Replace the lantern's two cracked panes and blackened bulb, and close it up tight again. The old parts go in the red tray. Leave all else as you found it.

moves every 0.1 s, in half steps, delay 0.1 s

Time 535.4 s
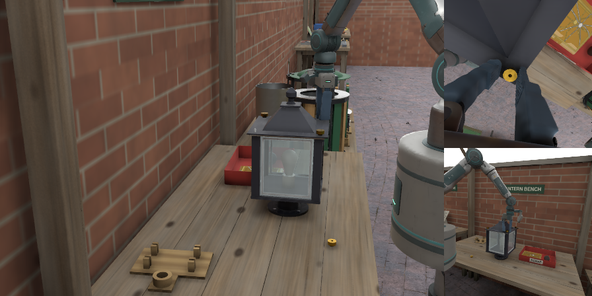C517 R581603656500600500473500596033e612471595

R490498487500376500500
R490496486500376500500
R493496484501376499500
R496496481502376499500
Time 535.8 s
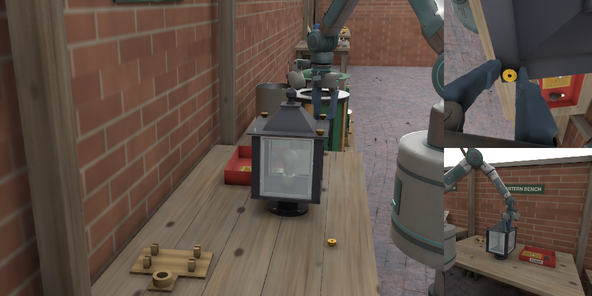C517 R578603654500600500409500541033e611471594

R500496481500376500500
R504496481500376500500
R508498483500376500500
R512498485500376500500
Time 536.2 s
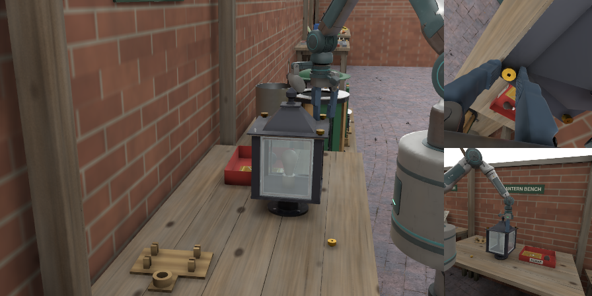C517 R579602651500600500410500457033e611469592

R515498488500376500500
R515496490501376499500
R514496493502376499500
R515498494502374499500
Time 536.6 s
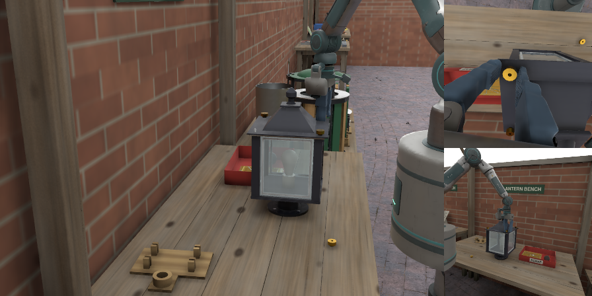C517 R581602649500600500475500403033e613468591

R516498500500374500500
R518496503500376498500
R515496507501376498500
R513498510501376498500
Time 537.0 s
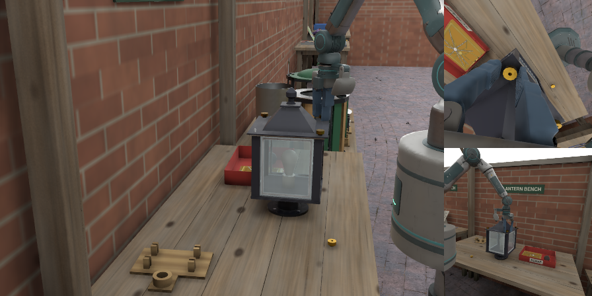C517 R584602649500600500549500413033e614468591

R509498511501376499500
R507496510502378499500
R501496508500394500500
R499496506500418500487
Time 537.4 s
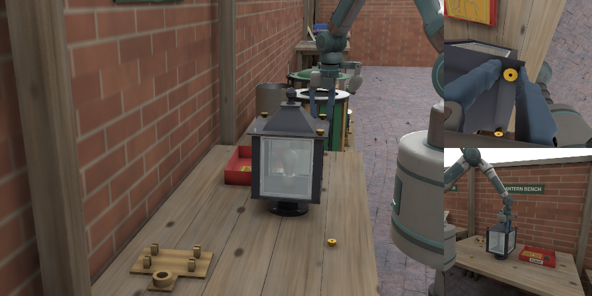C517 R585602652500600500600500491033e615469593

R498498504502452500500
R498498500
hold
hold
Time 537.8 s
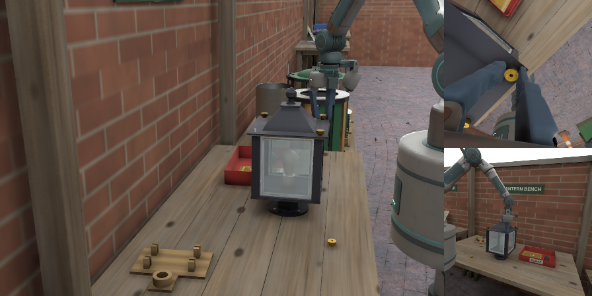C517 R585602653500600500598500520023e615469593

hold
R500498492500530502496
R500498488500562502500
R498496486498594502500
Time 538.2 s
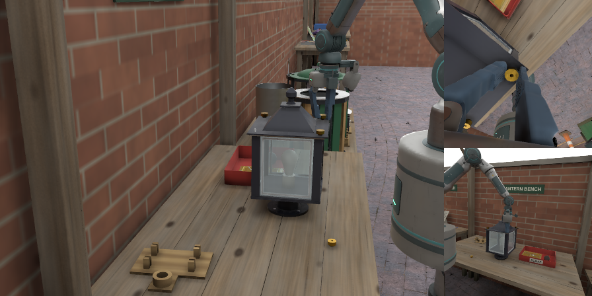C517 R585602653500600500599500514023e615469593

R496496484498612502500
R495496485498622502500
R491498484499624503500
R489498488498626501500
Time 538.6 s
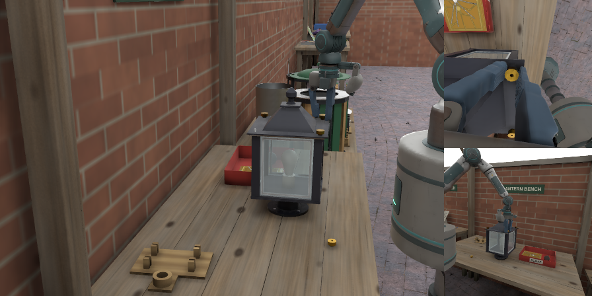C517 R584603651500600501577500436023e614468592

R488496489499626501500
R486496492499626502500
R487498494499626502500
R486498497500626502500
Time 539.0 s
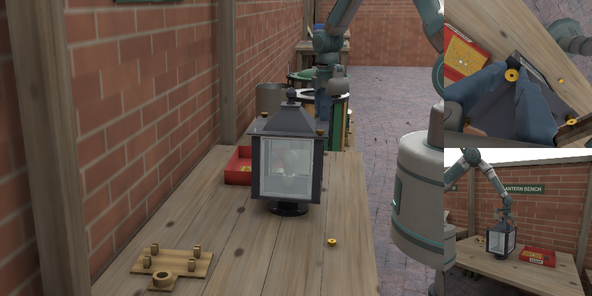C517 R582603650501600500500500400023e613468592

R488498499500626504500
R488498502501626504500
R490498504499626503500
R493498507499626501500
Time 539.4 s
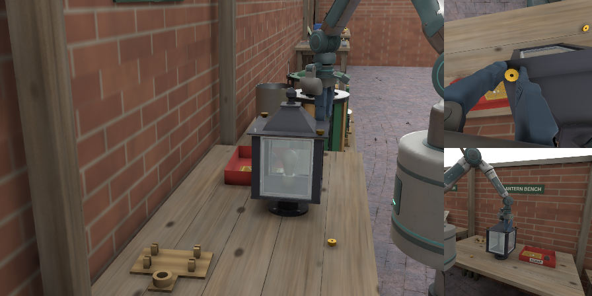C517 R580603650501600500431501428023e612469592

R496498507499626502500
R497498507501626503500
R501498508502626502500
R502498506500626502500
